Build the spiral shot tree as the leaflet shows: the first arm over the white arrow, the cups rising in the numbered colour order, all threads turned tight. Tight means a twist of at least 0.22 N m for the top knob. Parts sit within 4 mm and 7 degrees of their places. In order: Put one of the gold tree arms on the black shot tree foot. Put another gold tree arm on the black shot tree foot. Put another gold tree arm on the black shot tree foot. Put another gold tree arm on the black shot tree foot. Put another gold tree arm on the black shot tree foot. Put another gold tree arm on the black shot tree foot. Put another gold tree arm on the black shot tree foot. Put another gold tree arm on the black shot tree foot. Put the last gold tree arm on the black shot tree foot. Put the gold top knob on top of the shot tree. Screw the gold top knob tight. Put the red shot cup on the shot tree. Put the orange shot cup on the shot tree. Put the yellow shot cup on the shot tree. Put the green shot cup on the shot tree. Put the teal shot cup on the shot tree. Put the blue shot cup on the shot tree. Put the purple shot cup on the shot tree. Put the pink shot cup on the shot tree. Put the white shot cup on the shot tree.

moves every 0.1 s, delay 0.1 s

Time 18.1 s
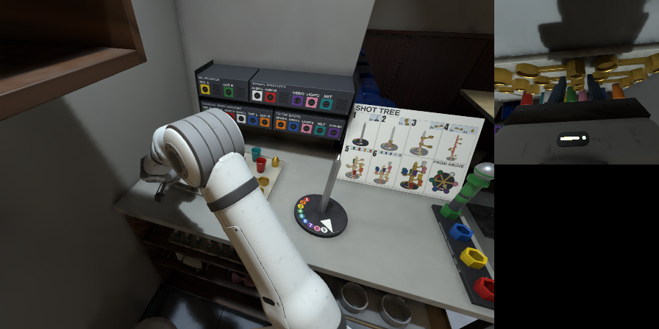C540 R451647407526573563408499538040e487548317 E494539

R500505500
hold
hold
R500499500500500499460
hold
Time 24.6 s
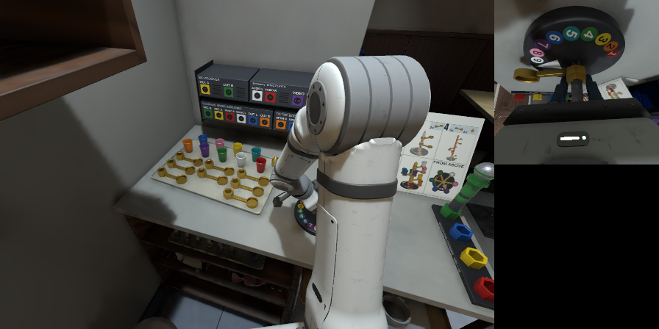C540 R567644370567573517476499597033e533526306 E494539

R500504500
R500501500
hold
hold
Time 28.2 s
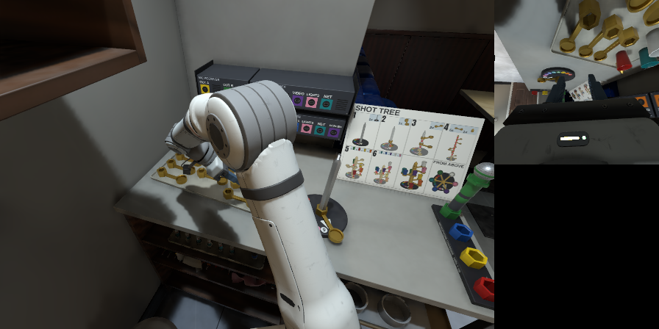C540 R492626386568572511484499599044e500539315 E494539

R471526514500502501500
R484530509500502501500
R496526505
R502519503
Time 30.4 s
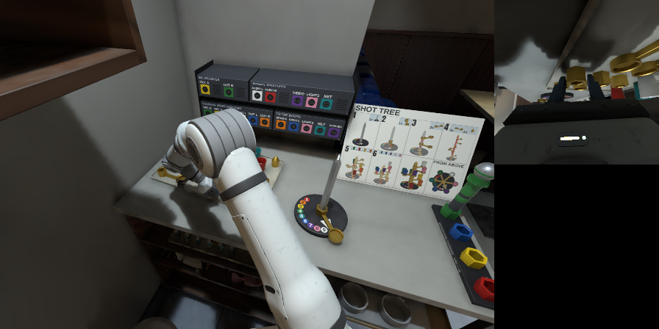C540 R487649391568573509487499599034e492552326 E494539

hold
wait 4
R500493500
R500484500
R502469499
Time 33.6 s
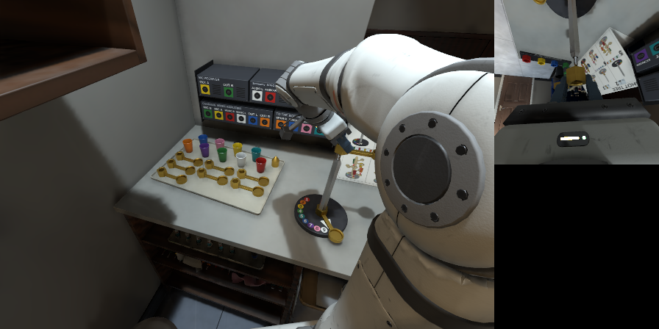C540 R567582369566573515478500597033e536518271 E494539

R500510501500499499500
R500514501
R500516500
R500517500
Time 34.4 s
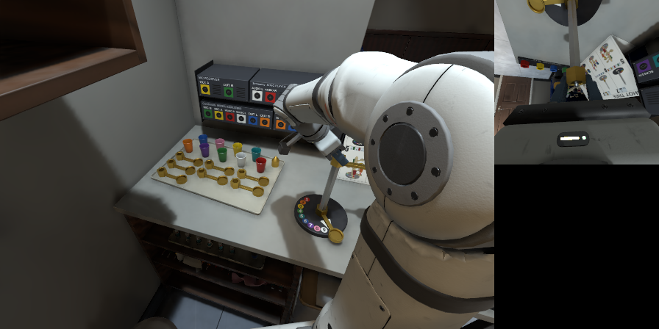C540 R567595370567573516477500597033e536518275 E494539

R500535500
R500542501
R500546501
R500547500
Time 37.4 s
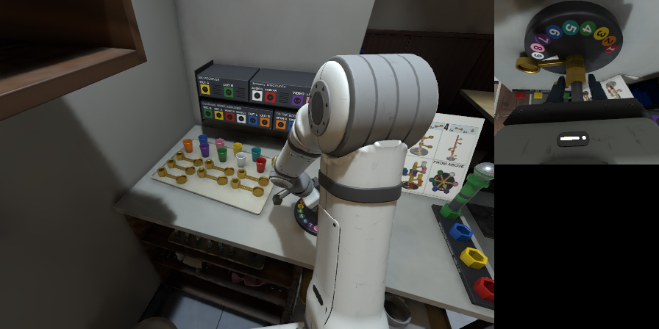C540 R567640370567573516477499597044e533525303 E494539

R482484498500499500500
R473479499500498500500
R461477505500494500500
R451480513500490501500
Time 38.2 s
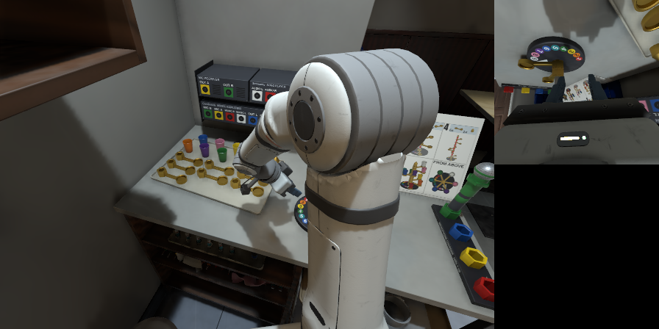C540 R538627377562573529458499591044e525523296 E494539

R439495528500484501500
R439495528500484501500
R438496528500484500500
R438496528500484500500
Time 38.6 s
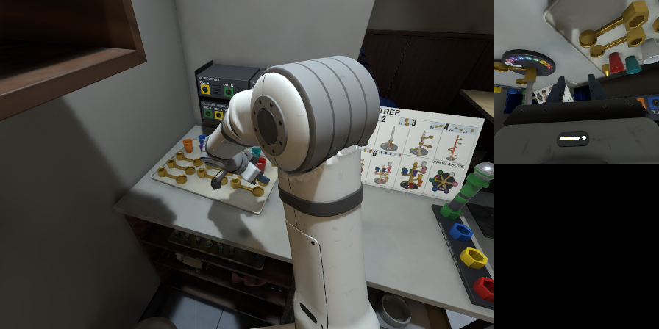C540 R509625389552573543436500577044e515527301 E494539

R438498528501484500500
R439500528501484500500
R439503529501485500500
R440506530501485500500
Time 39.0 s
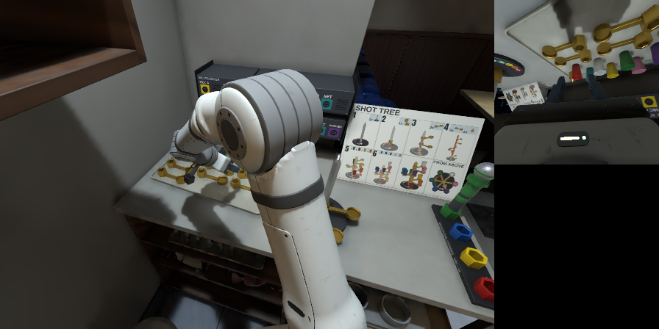C540 R487624399543573553423500563044e507531306 E494539

R443512530500485500500
R448518529500486500500
R461524526500489501500
R475528522500493501500
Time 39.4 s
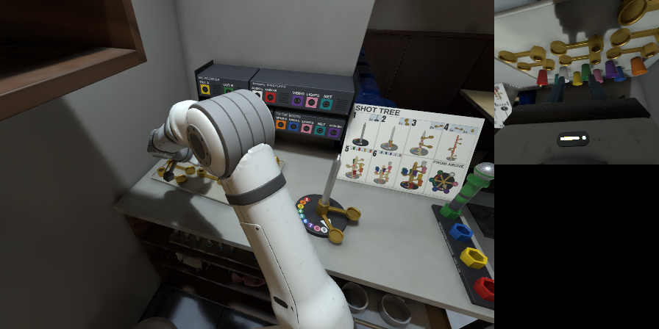C540 R460629412531573561411500545044e494543316 E494539

R489525515500496501500
R497520510
R500510504
hold
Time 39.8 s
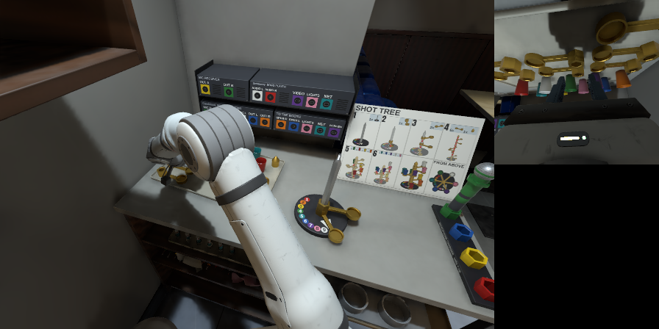C540 R456638418527573563408500540044e490548321 E494539

hold
R501500500
hold
hold
R502505503500499499500
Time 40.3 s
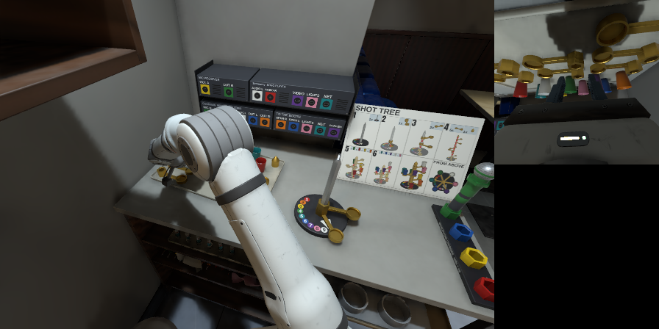C540 R456639418527573563408499540044e491548321 E494539

R503511507
R503517508500499500500
R502519506
R501517502500499500500
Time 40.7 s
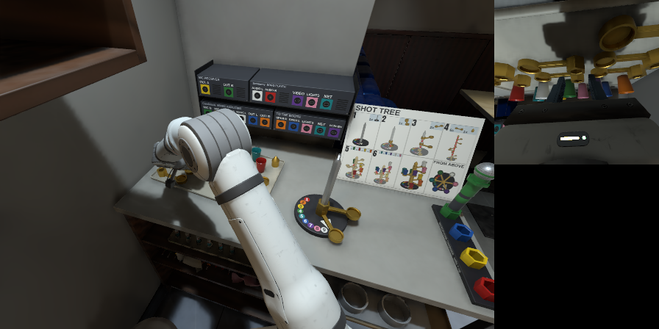C540 R457645421526573563408500539044e490552324 E494539

R500512500
R500506500
R500502500
hold
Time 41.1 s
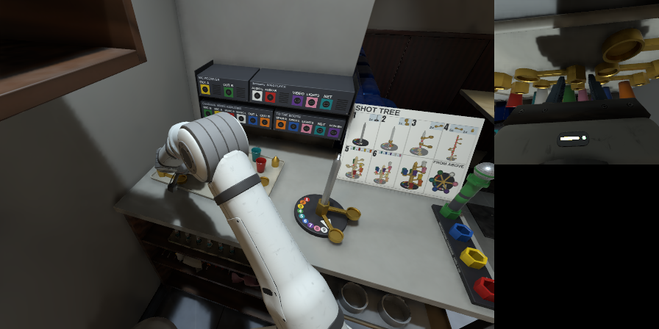C540 R457648421526573563408500538044e489553325 E494539

R500499499500500500460
R500499499500500500460
R500500500500500500460
hold
R500500500500500500466
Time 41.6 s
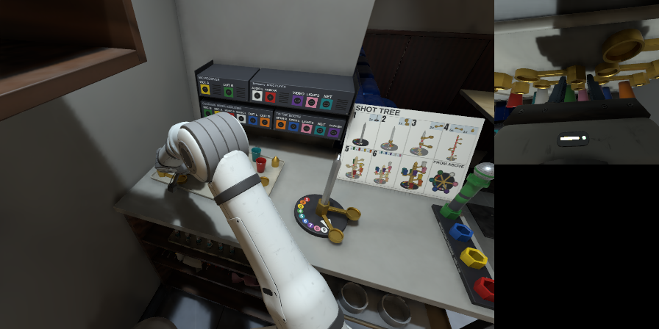C540 R457648421526573563408500538034e489553325 E494539

hold
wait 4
R500493500
R501485500
R503470499500499500500
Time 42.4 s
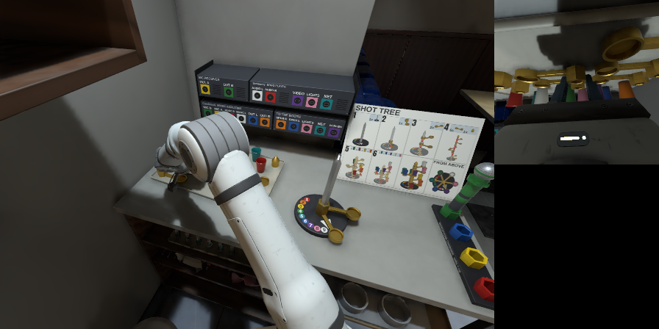C540 R457647421526573563408500538033e489553325 E494539

R507457498500498500500
R515446496500495500500
R524443493500492500500
R532443491500490500500
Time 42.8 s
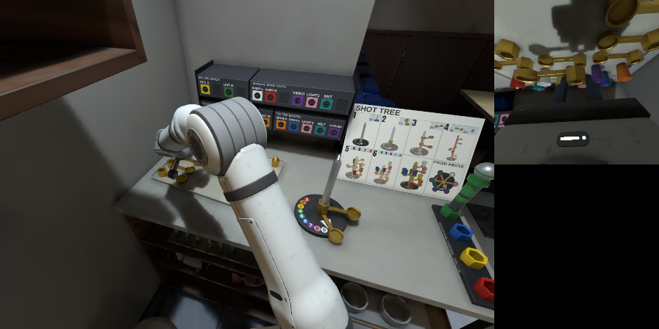C540 R463626419522573565405500532033e499540316 E494539

R535445490500489500500
R537447489500488500500
R539449487500488500500
R541451486500489500500
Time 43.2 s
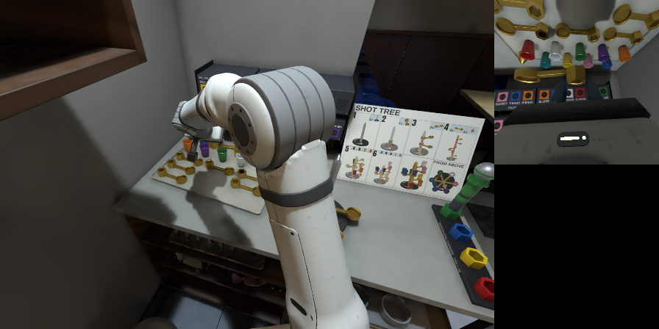C540 R478604415510573568401500515033e516527301 E494539

R542453485500489500500
R544455483500489500500
R546458481500490499500
R549463478500490499500
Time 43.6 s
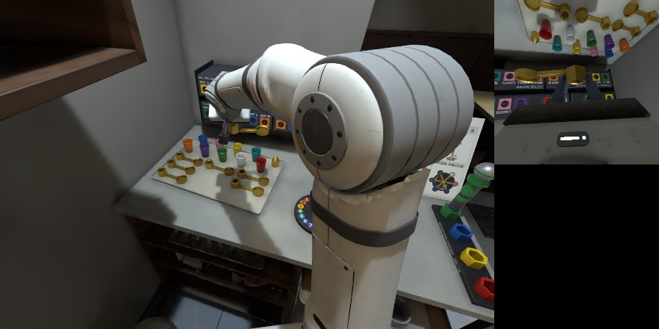C540 R496585408499572569400499500033e529520284 E494539

R550469477499490499500
R549476476500490499500
R546483476500490499500
R544489476500490500500
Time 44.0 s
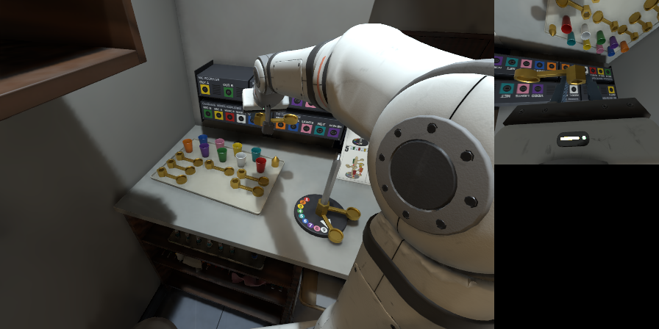C540 R514575399491572569401500487033e535518271 E494539

R542493477499489500500
R540497478500487499500
R539499478500486499500
R540502476500484499500
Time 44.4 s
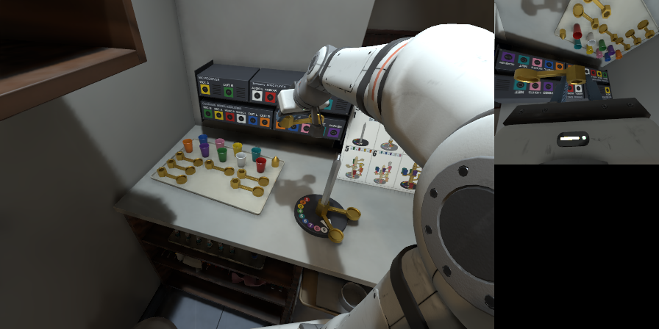C540 R532573389480572566404500471033e537518260 E494539

R541504475500481500500
R544508473500478500500
R546512471500476499500
R543515473500480499500
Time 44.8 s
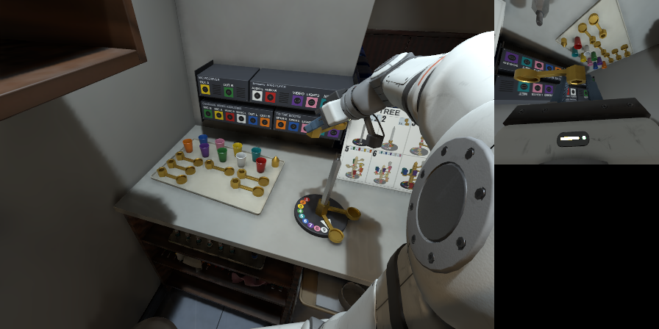C540 R549575378463572558416501445033e535518260 E494539

R536516478499486499500
R526514486499493499500
R516510492499497499500
R508506496
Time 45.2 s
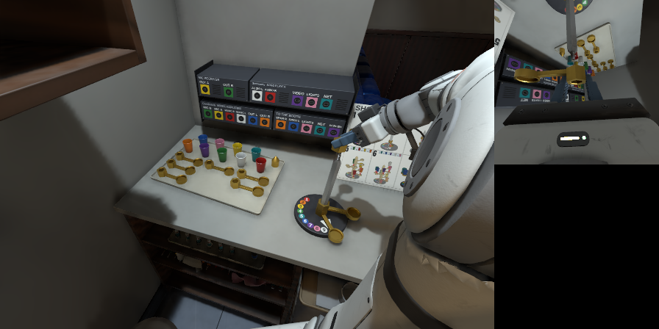C540 R563581371454573551427501432033e538518267 E494539

hold
R500500500500500500500
hold
R500501500
R500505501
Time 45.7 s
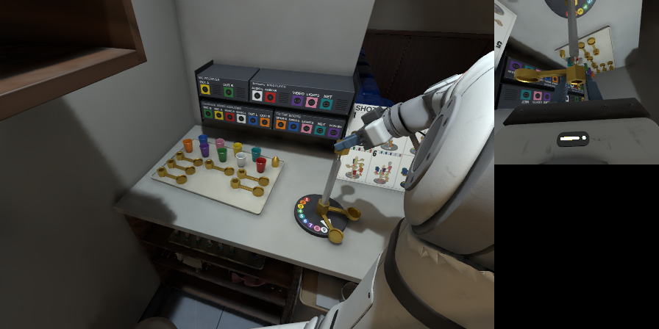C540 R564582370454573550427501432033e538518268 E494539

R500510501
R499514501
R500517501
R500518501
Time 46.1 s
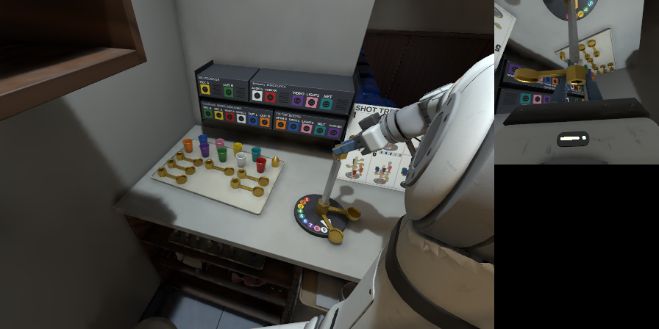C540 R564587370454573550427501432033e539518269 E494539

R500519500
R500520500
R500523500
R500531500
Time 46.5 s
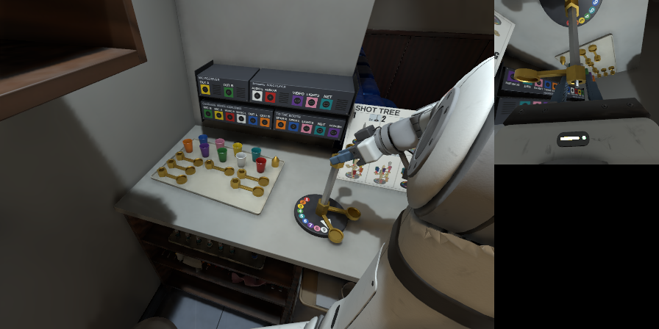C540 R564596370454573550427501432033e541518272 E494539

R500539500
R500546500
R500548500
R500548500
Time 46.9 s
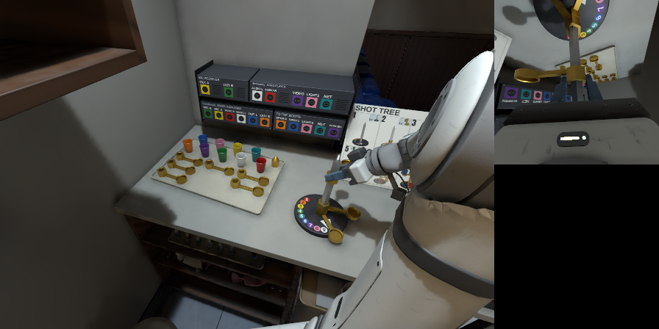C540 R564614371454573550427501432033e547519279 E494539

R500546500
R500540500
R500531500
R500519500
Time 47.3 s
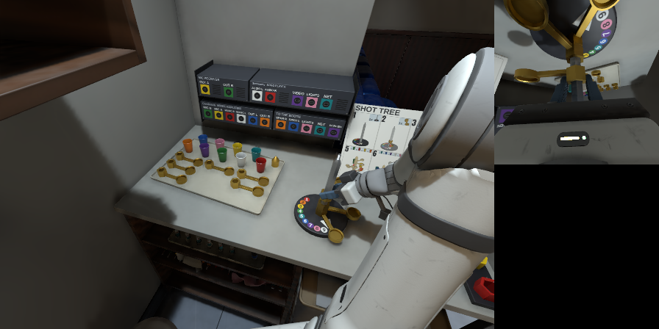C540 R564631371454573550427501432033e553522289 E494539

R500510500
R500504500
hold
hold
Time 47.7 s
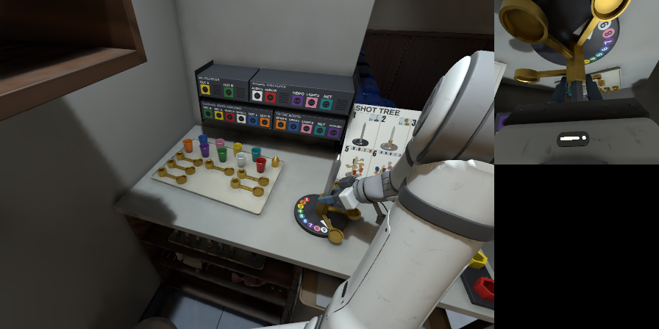C540 R564633371454573551427501432033e555523291 E494539

R500500500500500500500
hold
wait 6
R500500500500500500511
hold
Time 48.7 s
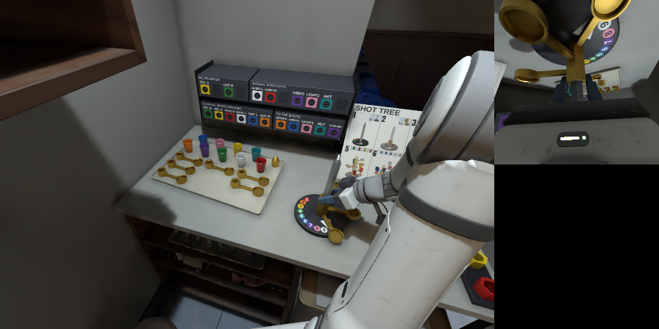C540 R564633371454573551427501432033e555523290 E494539

hold
hold
hold
hold
R503496497
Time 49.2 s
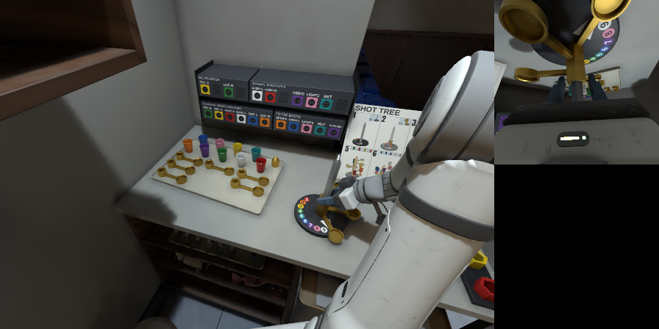C540 R564633371454573551427501432044e555523290 E494539

R506491493499500499500
R509484486498499498500
R508480479497496498500
R501482471495491495500
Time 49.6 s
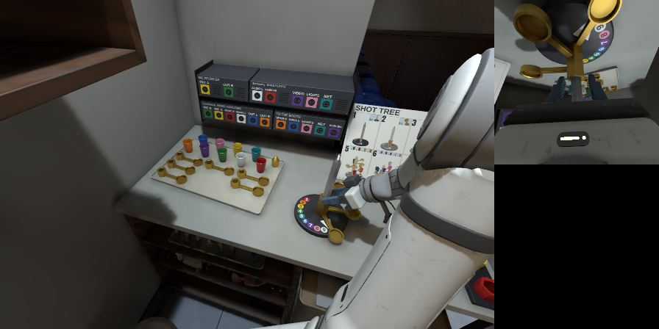C540 R567628365454575548429501430044e552521284 E494539

R492487465493486491500
R478492465491481489500
R467496469491478488500
R456497481493477489500
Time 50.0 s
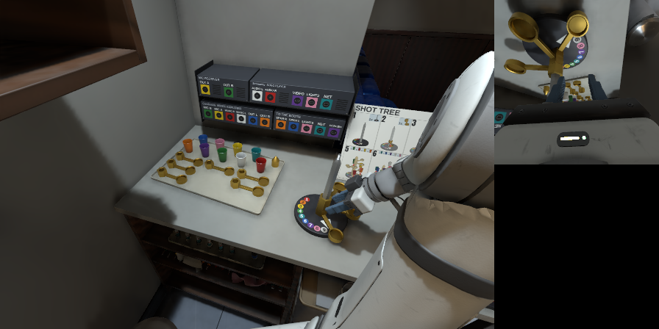C540 R560624351457586528448502415044e543518274 E494539

R448496494496478493500
R443495510498481498500
R440494522500483501500
R439493529501485504500
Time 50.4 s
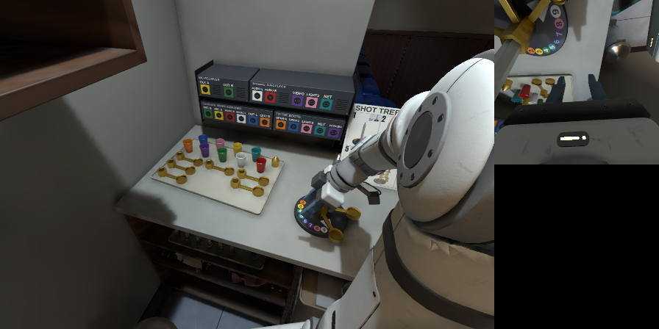C540 R537622353457589513474501403044e539518273 E494539

R440493532501487506500
R441493535501489507500
R441494537501489506500
R442496537501490506500
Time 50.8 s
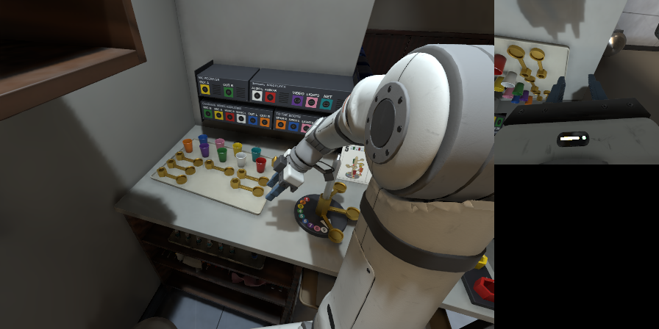C540 R513619367449586505492501400044e538520286 E494539

R442498537501492505500
R442499536500493504500
R442501536500493503500
R442504536500494503500
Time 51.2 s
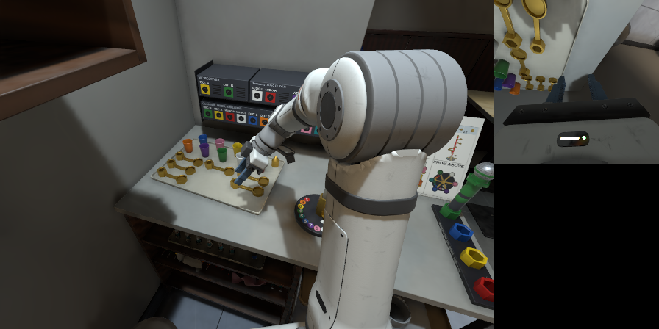C540 R489618381445584498503500400044e532525302 E494539

R442506535500496503500
R442507534501497503500
R442508535501497503500
R441509535500498504500
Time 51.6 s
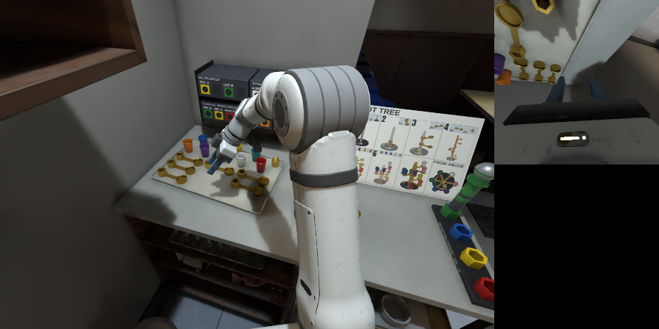C540 R468620393443582496509501400044e525531314 E494539

R441510535500498505500
R442511534500499506500
R442513534500499506500
R442516533499499506500
